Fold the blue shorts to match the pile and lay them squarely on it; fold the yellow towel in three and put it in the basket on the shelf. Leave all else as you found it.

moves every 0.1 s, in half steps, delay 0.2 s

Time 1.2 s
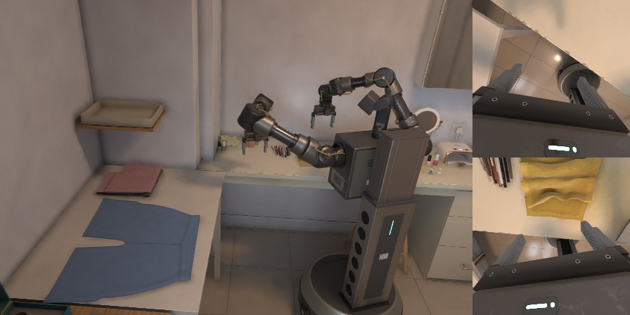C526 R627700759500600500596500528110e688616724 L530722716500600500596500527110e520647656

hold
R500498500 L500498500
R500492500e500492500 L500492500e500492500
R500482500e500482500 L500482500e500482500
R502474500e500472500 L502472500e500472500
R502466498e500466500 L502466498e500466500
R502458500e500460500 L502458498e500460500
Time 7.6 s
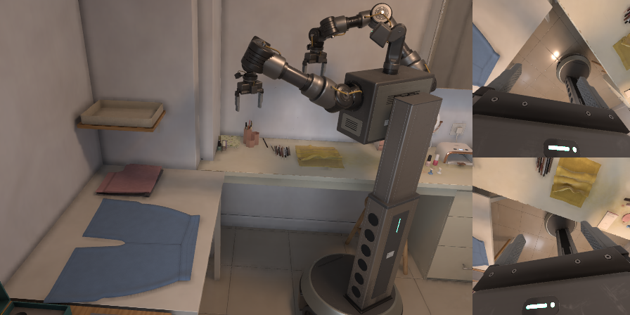C526 R598625742500600500585500552110e663545732 L517647675500600500585500552110e524573610

R500500498 B500500580
B500500583
L502498498 B500500585
B500500586
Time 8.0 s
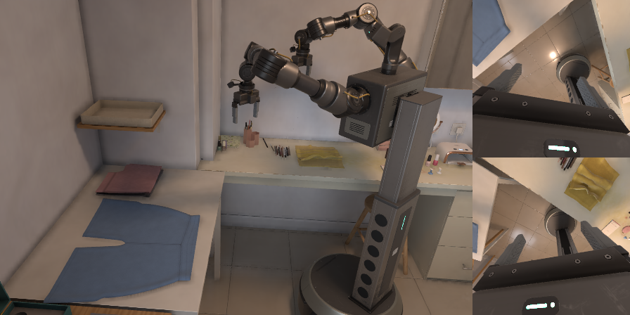C526 R578625723500600500571500571110e643545727 L514648638500600500571500570110e537573577

B500500585
B500500584
R502498500 B500500583
B500500582
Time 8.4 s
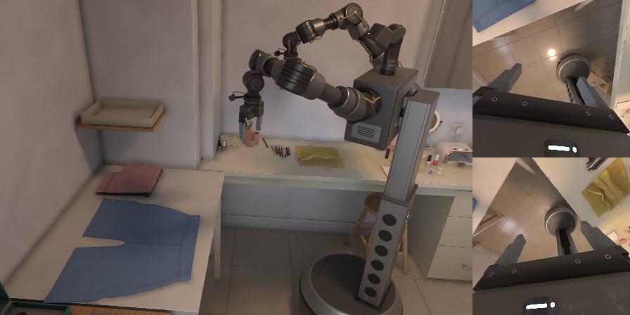C526 R562625697500600500551500586110e624545718 L521647598500600500551500586110e558573545

B500500577
B500500574
B500500570
B500500563
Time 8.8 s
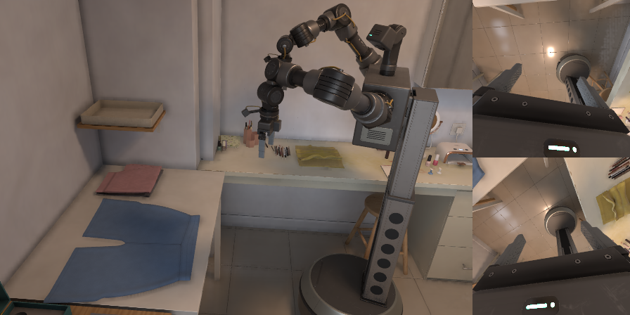C526 R553625669500600500529500596110e609545704 L537647564500600500530500596110e585573521

L500500504 B500500557
R500500504 B500500551
B500500546
L500498502 B500500537
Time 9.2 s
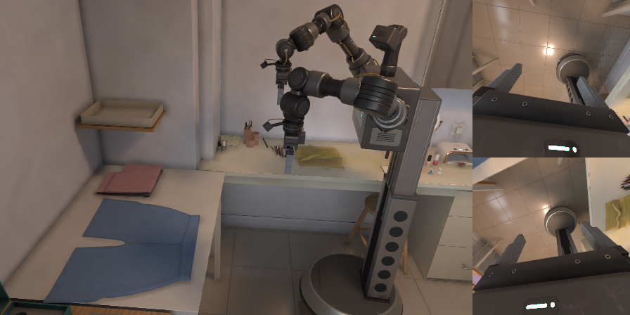C526 R551625647500600500511500599110e600545692 L554648541500600500512500599110e608573508

B500500529
L498498502 B500500521
R500500504 B500500514
R500500506 L498500504
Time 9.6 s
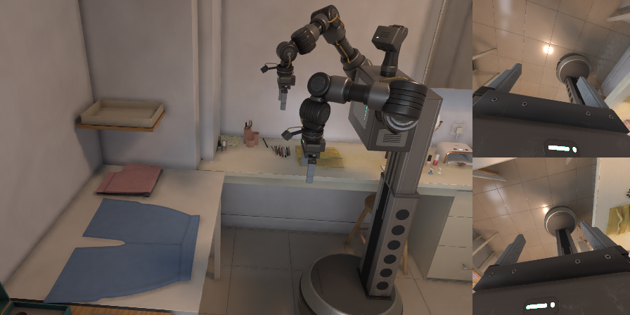C526 R551625634500600500501500600110e596545686 L566647529500600500501500600110e621573503

hold
hold
L500498502
hold
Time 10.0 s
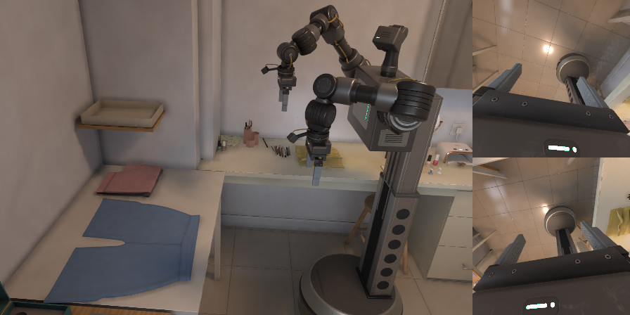C526 R552625633500600500499500600110e595545685 L567647528500600500500500600110e622573502

hold
hold
hold
hold
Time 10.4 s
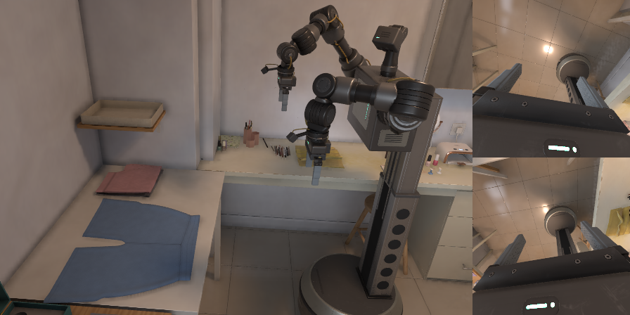C526 R552625633500600500499500600110e595545685 L567647528500600500500500600110e622573502

B503500502
B509500505
B517500508
B524500512
B531500515
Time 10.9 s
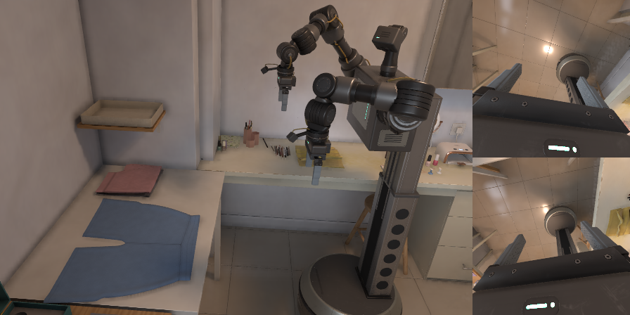C526 R550624632500600500498500600110e591545684 L566647527500600500499500600110e620573502

B537501519
B542501521
R500500498 B548501523
L500500498 B553501524
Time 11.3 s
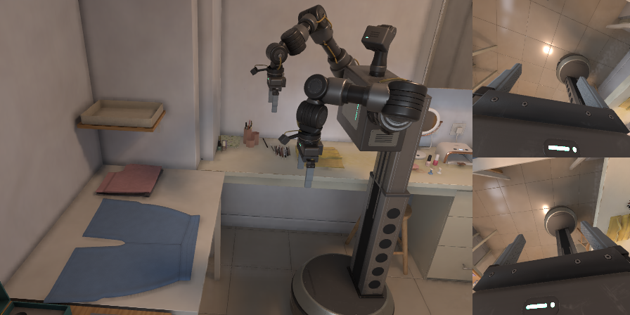C526 R536625626500600500494500600110e574545680 L558647522500600500494500600110e613573499

B558502529
B562502531
B565502531
B569502532
